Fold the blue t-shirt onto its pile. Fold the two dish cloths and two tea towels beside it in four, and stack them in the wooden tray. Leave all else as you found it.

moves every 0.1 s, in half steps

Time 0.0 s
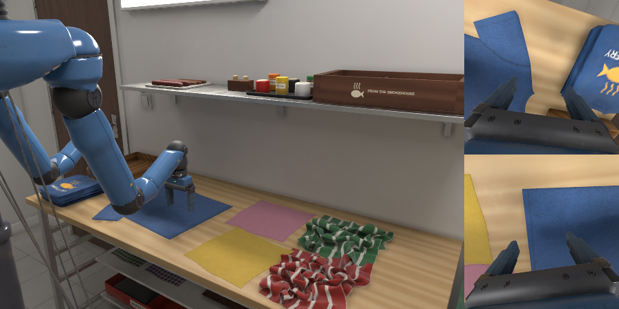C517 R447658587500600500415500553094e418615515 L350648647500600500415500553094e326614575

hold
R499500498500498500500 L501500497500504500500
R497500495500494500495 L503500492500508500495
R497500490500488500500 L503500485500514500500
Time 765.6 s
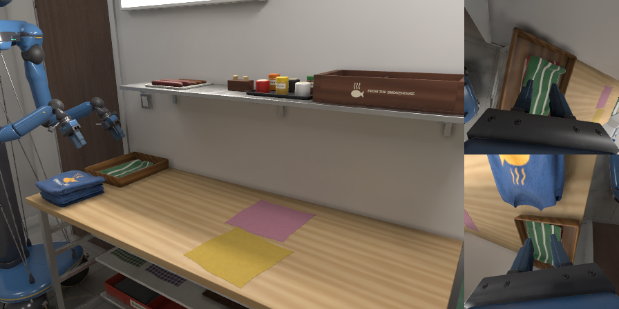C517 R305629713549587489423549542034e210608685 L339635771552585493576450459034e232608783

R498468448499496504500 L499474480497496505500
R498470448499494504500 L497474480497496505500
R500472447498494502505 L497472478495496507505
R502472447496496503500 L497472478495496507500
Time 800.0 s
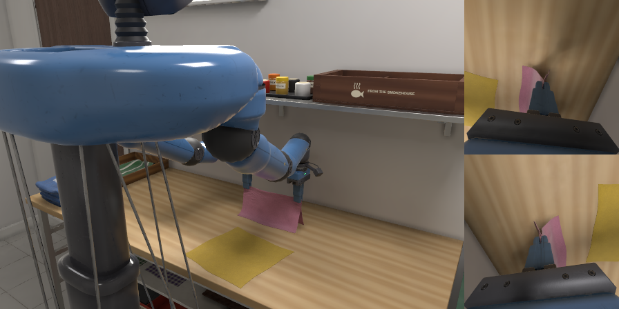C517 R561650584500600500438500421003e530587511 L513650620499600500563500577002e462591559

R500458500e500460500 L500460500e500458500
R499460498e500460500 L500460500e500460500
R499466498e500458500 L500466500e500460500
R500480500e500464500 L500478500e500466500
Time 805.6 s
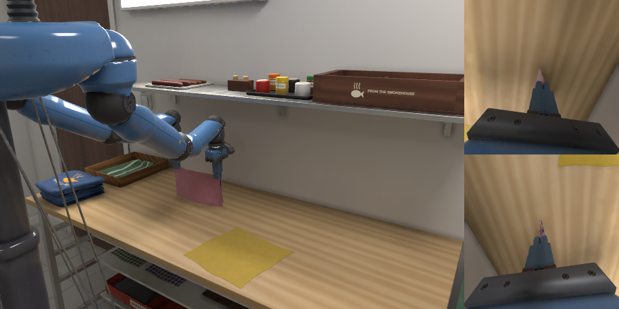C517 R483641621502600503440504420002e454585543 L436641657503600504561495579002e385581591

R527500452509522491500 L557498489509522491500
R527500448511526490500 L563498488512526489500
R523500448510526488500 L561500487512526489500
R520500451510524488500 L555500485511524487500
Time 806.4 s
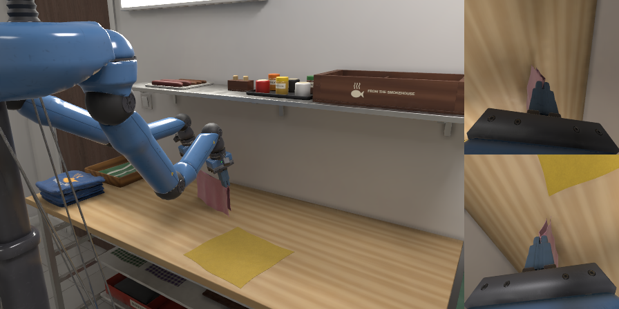C517 R492641601521597514420525446002e449607522 L458641651521597514581474553002e390583585

R502500470507514487500 L528500488508514489500
R500500473507512487500 L522500486507512487500
R497502477505512488500 L516500487507510487500
R496502479505510488500 L510500488505508488500
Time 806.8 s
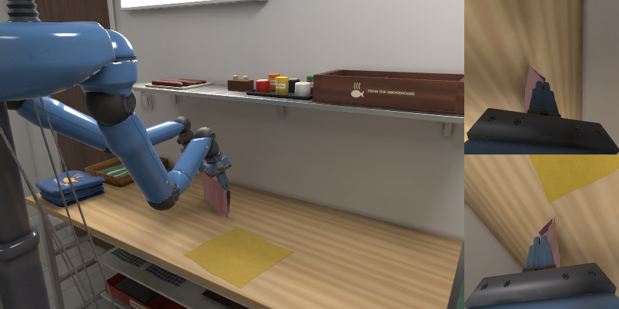C517 R492641595532593517417536457002e445613515 L465641648533593517583463541002e388588581

R494500483505506488500 L503500489505506488500
R492500484505502488500 L496502488505504488500
R486502485505500488500 L486504487505502488500
R476506483505500488500 L476506483505500488500
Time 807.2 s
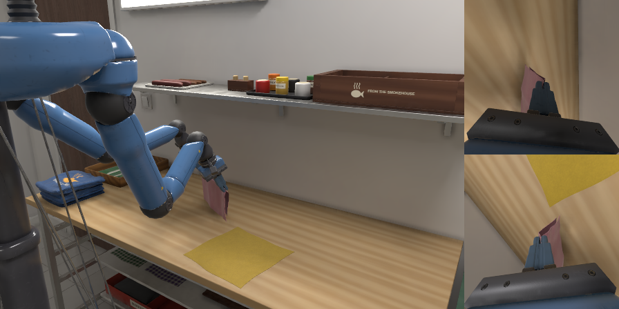C517 R490642591541589520420545461002e441616508 L464642645541589520581454537002e383596577

R466510482505500488500 L464510482505500488500
R459512481506500490500 L457512482505500488500
R453512479504500491500 L454514481503500489500
R453514479504500491500 L454514481504500491500
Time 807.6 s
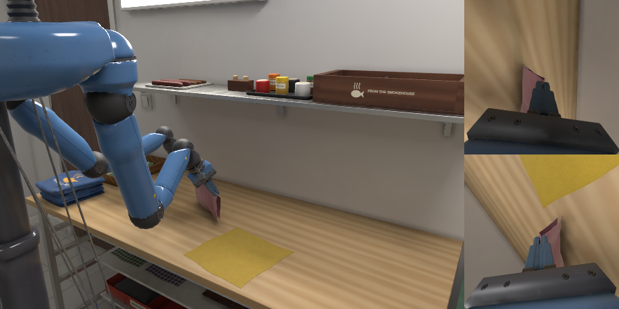C517 R482644587547585523423552463002e435620500 L457644641548585523577447536002e373607569

R456516480504500491500 L457514482504500491500
R460516480504500491500 L460514483504500491500
R461514482503500492500 L460516483505500493500
R460514480503502492500 L461516482504500494500
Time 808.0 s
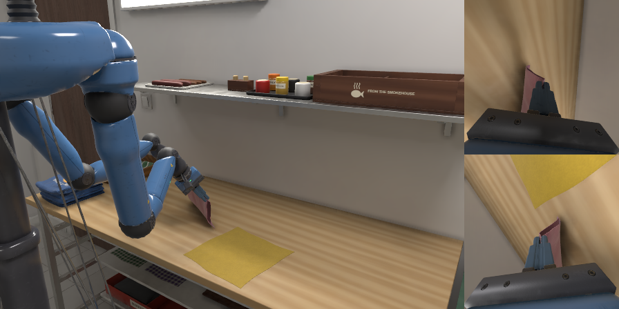C517 R472648583553580526428559465003e431622491 L446648637554580526573440533002e363615561

R460516480504502494500 L461518482504500494500
R461520482504500494500 L460518483503500492500
R463520481502500495500 L461520482504500494500
R465520480502500495500 L464520482504500494500
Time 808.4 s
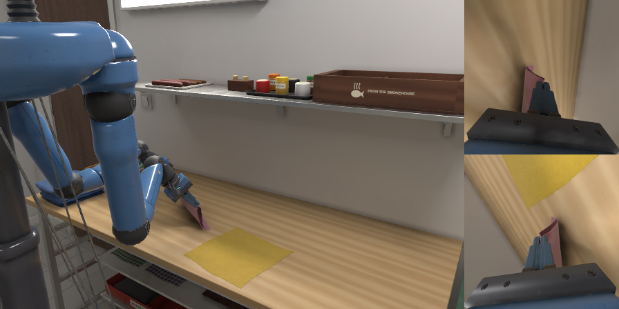C517 R463652579557577528430564467003e428624484 L437652633558577527570436532002e355619554

R466522482502500495500 L466522486
R467524483502500495500 L466526486503500496500
R468528485503500496500 L468528485503500496500
R469530484501500497500 L468528485503500496500
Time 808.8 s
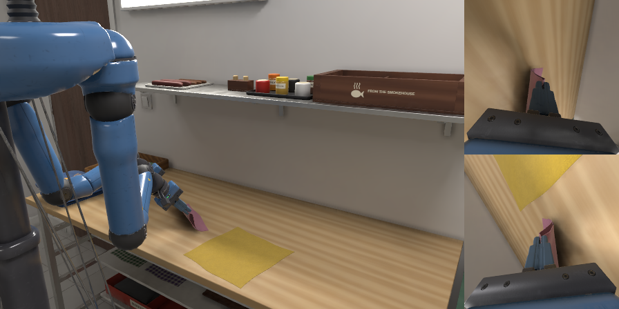C517 R455657575560574529433567468003e428624479 L429658629561574528567433531002e348622547

R469528484501500497500 L469528487
R469528484 L469528487501498497500
R469528484 L470528486
R469528484 L470528486
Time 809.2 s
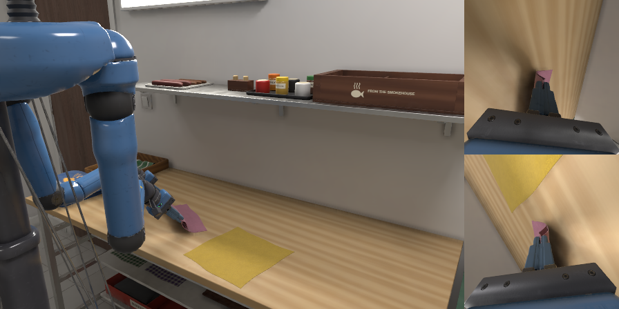C517 R448663572561573530434568468003e428624476 L423664626562573529566431531002e344623541

R469528484 L469528487
R472526485 L470526486
R473524487 L472524490
R476522488 L475522490
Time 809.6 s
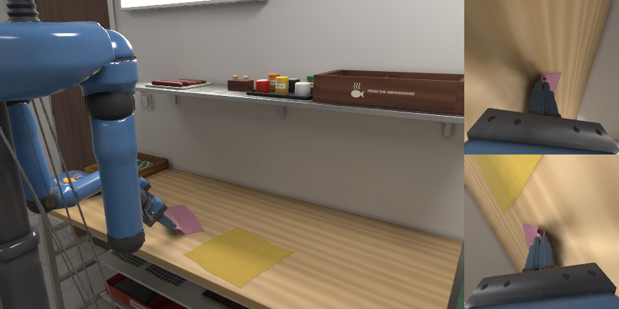C517 R442669568561573530434568468003e428624474 L416670623562573529566431531002e340624536

R481518489 L479516490
R486512491 L485512492
R490508494 L489506497
R493506495 L495504498
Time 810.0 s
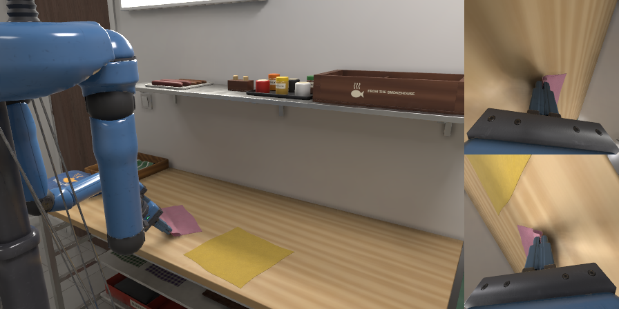C517 R438672567561573530434568468003e428624474 L412673621562573529566431531002e339624534

L497502499
hold
hold
hold
R498500496 L497502499
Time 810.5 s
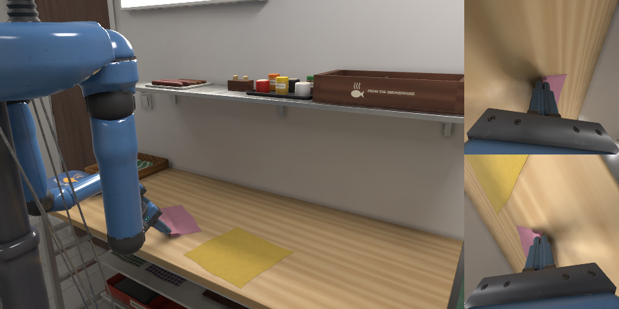C517 R438673567561574530434568468003e428624474 L412673621562573529566431531002e338624533

R495502496499500498510 L494504496500500500510
R496502497 L495502498
hold
hold
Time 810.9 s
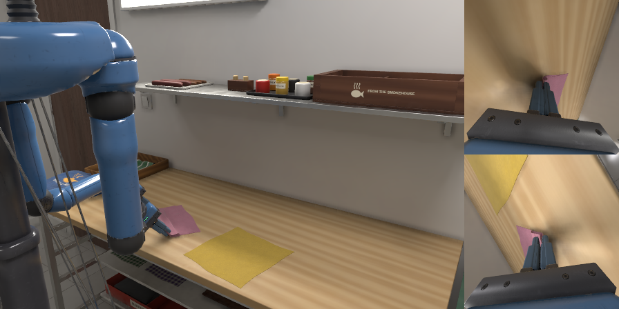C517 R437673566561573529434568468012e428624474 L411674621562573529566431531009e338624533

hold
hold
R499498498500500500506 L499500498500500500506
R497498499 L496498497
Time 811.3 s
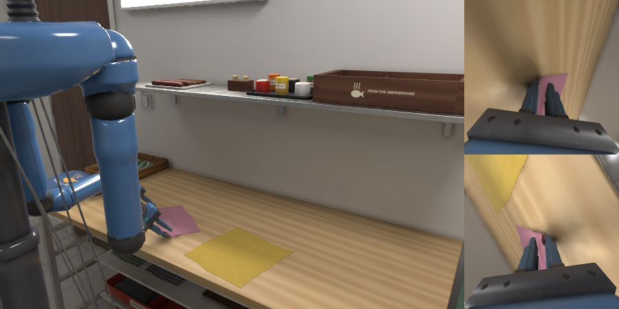C517 R437673566561573529434568468019e428624474 L411674621562573529566432531018e338624533

R495496498 L495494498
R488490495 L491488496
R485484492500500500506 L485484492500500500506
R482480491 L481480489
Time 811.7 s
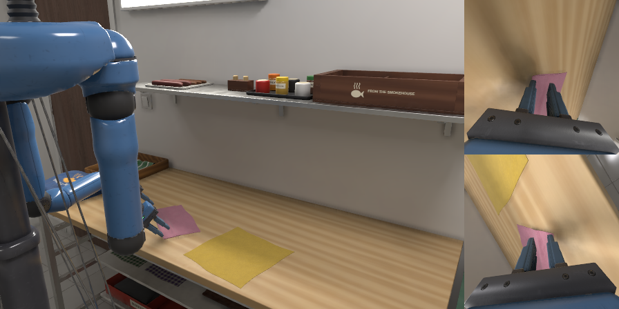C517 R434671565562573529434568468025e428624473 L408671620562573529566431531024e337624531

R479474490500500500504 L478476489500500500504
R481468489 L479468490
R482462491500500500504 L482462491500500500504
R485458492 L486460494
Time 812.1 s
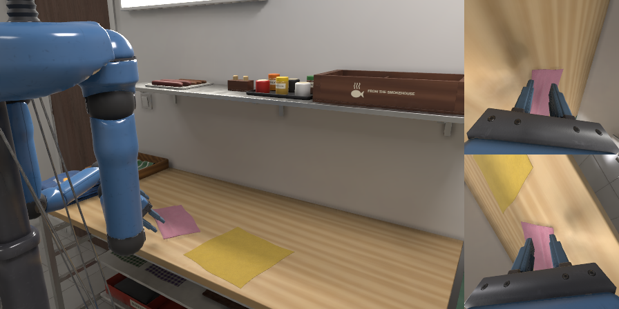C517 R430664563561573530434568468033e428624473 L404665618562573529566431531032e335624527

R488460495 L489462497
R495476498 L495476498
L499492498
hold
hold
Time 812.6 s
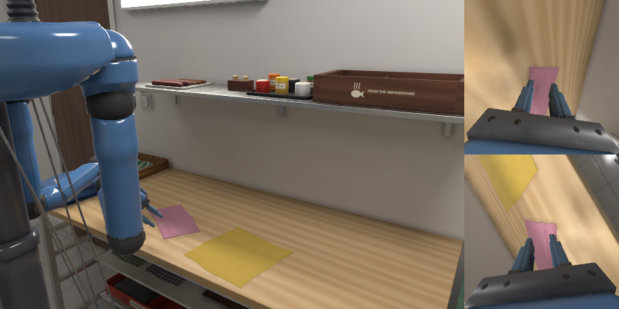C517 R429659562561573529434568468033e428624473 L403659617562573529566432531032e335624526

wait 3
R502498499 L502500499
hold
hold
R500500500
hold
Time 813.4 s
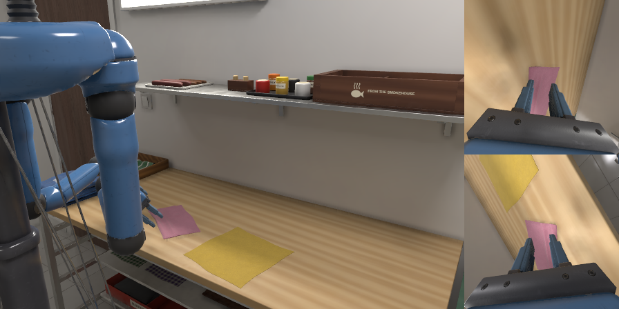C517 R429659562561573529434568468033e428624473 L403660617562573529566431531032e335624526

R503500501501498502500
R506498504500494504500 L496498497499496503500
R511496508498490505503 L493496495496490505503
R516496510497484508500 L492496493494488505500
